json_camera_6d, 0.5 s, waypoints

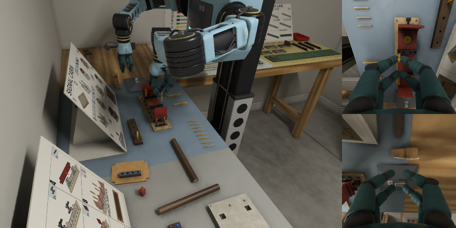R -225 -229 1151, -4 81 58, -37 -55 75, 15, tips 19 -16 131, 19 16 131, -19 15 131, -19 -16 131. L -43 -93 950, -4 82 57, -94 16 -29, 0, tips 19 8 131, 19 -8 132, -19 -4 131, -19 8 131. Base. Camera 588, 4 -82 -58
{"right": {"position": [-0.225, -0.229, 1.151], "rotation": [-0.928, 0.187, -0.323, -0.372, -0.550, 0.748], "gripper": 0.015, "thumb": [0.019, -0.016, 0.131], "index": [0.019, 0.016, 0.131], "middle": [-0.019, 0.015, 0.131], "ring": [-0.019, -0.016, 0.131]}, "left": {"position": [-0.043, -0.093, 0.950], "rotation": [0.333, 0.549, -0.767, -0.942, 0.161, -0.294], "gripper": 0.000, "thumb": [0.019, 0.008, 0.131], "index": [0.019, -0.008, 0.132], "middle": [-0.019, -0.004, 0.131], "ring": [-0.019, 0.008, 0.131]}, "base": [0.000, 0.000, 0.000]}

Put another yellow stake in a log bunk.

{"right": {"position": [-0.225, -0.229, 1.151], "rotation": [-0.928, 0.182, -0.326, -0.370, -0.562, 0.740], "gripper": 0.016, "thumb": [0.019, -0.016, 0.131], "index": [0.019, 0.016, 0.131], "middle": [-0.019, 0.015, 0.131], "ring": [-0.019, -0.016, 0.131]}, "left": {"position": [-0.045, -0.083, 0.959], "rotation": [0.322, 0.510, -0.798, -0.947, 0.172, -0.272], "gripper": 0.000, "thumb": [0.019, 0.002, 0.129], "index": [0.019, 0.002, 0.128], "middle": [-0.019, 0.003, 0.128], "ring": [-0.019, 0.001, 0.127]}, "base": [0.000, 0.000, 0.000]}
